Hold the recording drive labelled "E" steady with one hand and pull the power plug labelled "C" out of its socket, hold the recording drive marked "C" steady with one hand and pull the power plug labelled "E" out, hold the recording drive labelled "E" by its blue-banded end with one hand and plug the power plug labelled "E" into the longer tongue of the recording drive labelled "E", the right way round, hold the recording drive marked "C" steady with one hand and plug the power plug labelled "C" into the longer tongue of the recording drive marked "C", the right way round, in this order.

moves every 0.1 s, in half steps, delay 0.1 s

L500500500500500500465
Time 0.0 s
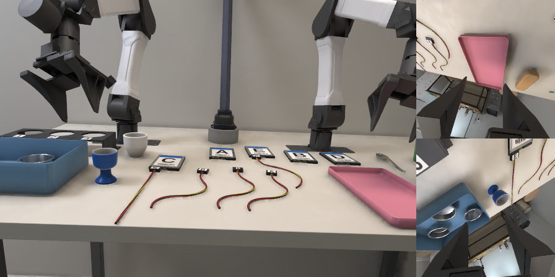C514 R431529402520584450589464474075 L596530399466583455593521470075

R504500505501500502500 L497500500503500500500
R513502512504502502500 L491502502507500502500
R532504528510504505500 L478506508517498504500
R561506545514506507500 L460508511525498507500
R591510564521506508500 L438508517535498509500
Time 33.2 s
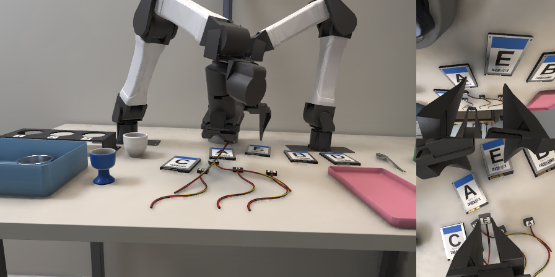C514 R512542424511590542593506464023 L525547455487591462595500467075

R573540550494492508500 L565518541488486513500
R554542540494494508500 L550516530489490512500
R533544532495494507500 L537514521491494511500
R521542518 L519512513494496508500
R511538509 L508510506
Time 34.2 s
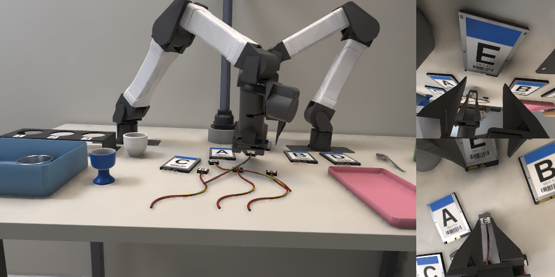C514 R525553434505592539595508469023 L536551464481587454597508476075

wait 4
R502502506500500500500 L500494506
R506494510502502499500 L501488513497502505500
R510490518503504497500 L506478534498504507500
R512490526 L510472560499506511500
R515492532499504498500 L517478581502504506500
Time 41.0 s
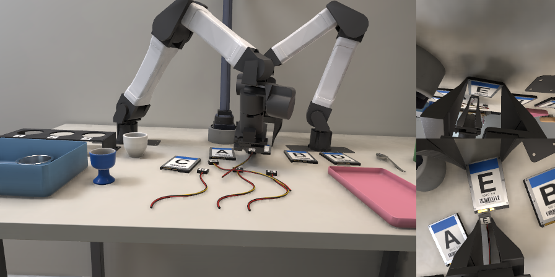C514 R527554444508592538595505468023 L538555477483589457597507476069

R501494504
hold
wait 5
R503494524507498499500 L504504486494498500500
R502492554516496500500 L503504470487496501500
R504472595535494501500 L498496440470494505500
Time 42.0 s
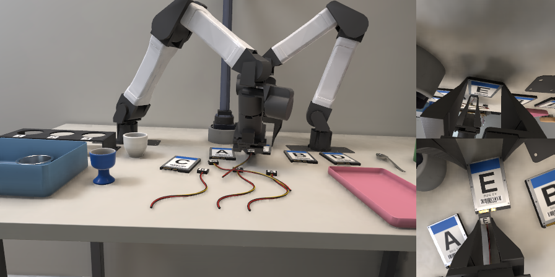C514 R527555445508592539595505469023 L538555477483589457597507476069

R507448645558492500500 L493486407453490510500
R508422685579490500500 L490478379437488513500
R510400717595492499500 L488470356422488515500
R512392732602492501500 L486466347417488517500
R515386736606494500500 L482462343414488520500
R517386735 L481462341
R519392722599494498500 L480464350418490519500
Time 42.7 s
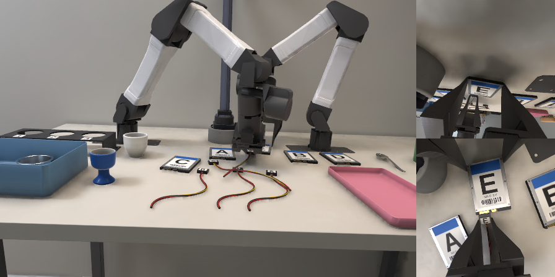C514 R526554448505591542595508470023 L540556475486588454598504479069

R523428666570494495500 L480476390439492516500
R523464602539494493500 L482488434465494512500
R520486544513496491500 L492500473486498505500
R513502494493498492500 L504508502502498499500
R509506474489502494500 L508512509506498495500
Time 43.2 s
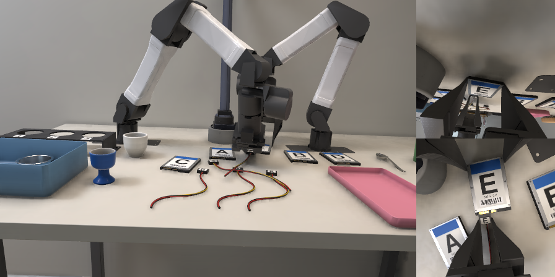C514 R527555447506592538595507468023 L539556477483589457597506476069

R504508462486502496500 L512512511506498492500
R501508462486502496500 L514512509
R502506469 L514512507
R502502485493500495500 L513512499502496493500
R503498497499498496500 L511512498500498494500
R503498500499498496500
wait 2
R502498499
R500498500499500498500
hold
R500498497500500500500
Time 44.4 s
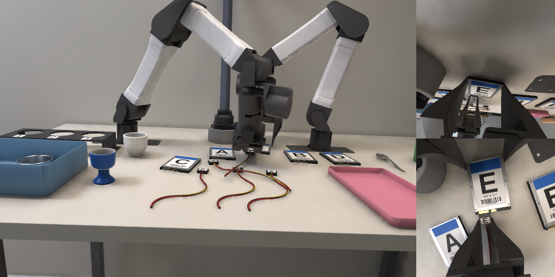C514 R527555446507593537594506467023 L538556477483589458597507475069

R500500494
R500502494500500500500
R499504493503500500500
R496506493504502499500
R495506491506502498500
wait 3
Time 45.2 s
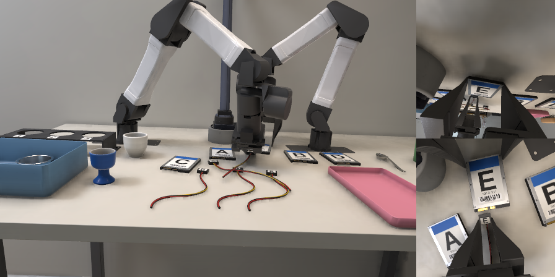C514 R527555444509592538594505467023 L538556477483589458597507475069

R496508501
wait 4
R498500504502500499500
R501494507
R502494509500502497500
R502494509
R504494510
R504494510503500497500
hold
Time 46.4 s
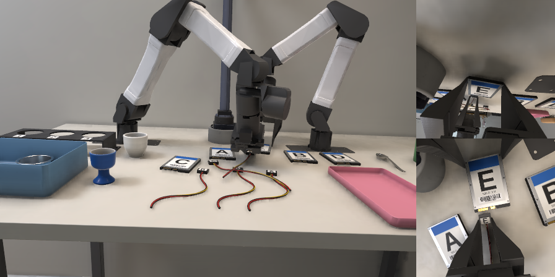C514 R527555445509592538594505466023 L538556477483589459597507475069

R504494510
hold
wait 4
R500500506500498500500
R500506506500496503500
R498510507500498506500
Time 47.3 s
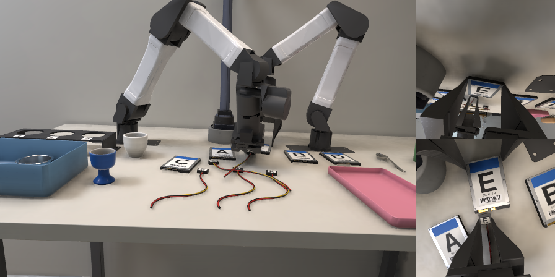C514 R527555446509592538594505466023 L538556477483589459597507475069

R497512508
R498512507
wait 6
R501502531510498502500 L507508483492496497500
R503490561520496501500 L502502463480494502500
R505468615543492500500 L495494430461490507500
R509442671567488497500 L487482394442488513500
